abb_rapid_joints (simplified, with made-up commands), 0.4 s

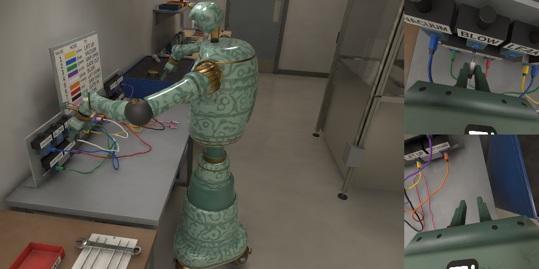R joints 98 98 -107 118 86 -60 43, 404 -485 202, 50 -1 -87, -1 -100 1, 26. L joints 75 54 -81 89 78 -71 62, 594 334 170, 50 1 -87, 1 -100 0, 16. Torso joints 422. Base. Camera -81 1394 827, 10 -88 -47, -99 -14 5
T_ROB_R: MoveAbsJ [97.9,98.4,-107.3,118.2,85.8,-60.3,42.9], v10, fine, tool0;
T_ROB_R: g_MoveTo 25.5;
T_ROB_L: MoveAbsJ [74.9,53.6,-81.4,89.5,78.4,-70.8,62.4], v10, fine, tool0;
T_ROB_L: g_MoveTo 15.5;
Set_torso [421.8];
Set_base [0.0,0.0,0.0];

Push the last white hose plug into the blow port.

T_ROB_R: MoveAbsJ [97.9,98.5,-107.2,118.2,85.9,-60.3,42.8], v10, fine, tool0;
T_ROB_L: MoveAbsJ [74.7,52.7,-81.3,88.3,78.1,-70.3,61.6], v20, fine, tool0;
T_ROB_L: g_MoveTo 0.0;
Set_base [0.1,0.0,0.0];
